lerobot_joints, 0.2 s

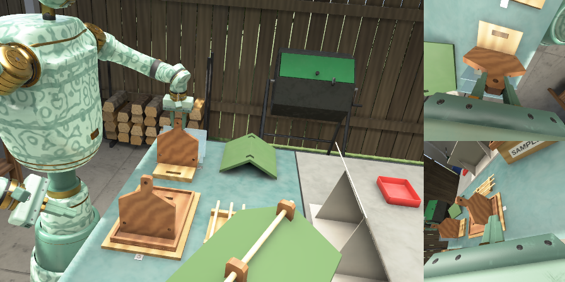R joints 41 113 -101 128 56 28 -150, 266 -406 1055, 74 40 -54, 7 -84 -54, 0. L joints 56 41 -62 114 118 -141 -152, 395 212 1051, 0 14 -99, -100 0 0, 32. Torso joints 465. Base. Camera 672 -1056 1608, -10 90 -43, 99 14 6
{"right_j1.pos": 41.2, "right_j2.pos": 112.5, "right_j3.pos": -101.3, "right_j4.pos": 128.2, "right_j5.pos": 56.2, "right_j6.pos": 28.2, "right_j7.pos": -150.0, "right_grip.pos": 0, "left_j1.pos": 56.1, "left_j2.pos": 40.8, "left_j3.pos": -62.2, "left_j4.pos": 114.0, "left_j5.pos": 117.6, "left_j6.pos": -141.5, "left_j7.pos": -152.1, "left_grip.pos": 29, "t1.pos": 465.5, "forward.pos": 0.0, "left.pos": 0.0, "turn_left.pos": 0.0}

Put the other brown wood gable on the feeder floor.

{"right_j1.pos": 41.2, "right_j2.pos": 112.5, "right_j3.pos": -101.3, "right_j4.pos": 128.2, "right_j5.pos": 56.1, "right_j6.pos": 28.2, "right_j7.pos": -150.0, "right_grip.pos": 0, "left_j1.pos": 56.6, "left_j2.pos": 40.9, "left_j3.pos": -62.4, "left_j4.pos": 114.1, "left_j5.pos": 118.1, "left_j6.pos": -141.5, "left_j7.pos": -151.8, "left_grip.pos": 20, "t1.pos": 465.5, "forward.pos": 0.0, "left.pos": -0.2, "turn_left.pos": 0.0}
